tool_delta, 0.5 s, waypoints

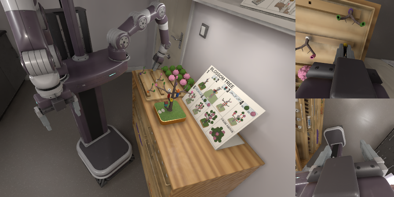R -282 432 375, 0 100 0, -71 0 -70, 94. L 92 637 1145, -33 94 -9, -26 0 97, 12. Base. Camera 701, 4 65 76, 100 -6 0

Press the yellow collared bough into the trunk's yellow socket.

R500500500500500500500 L520466474494500516488
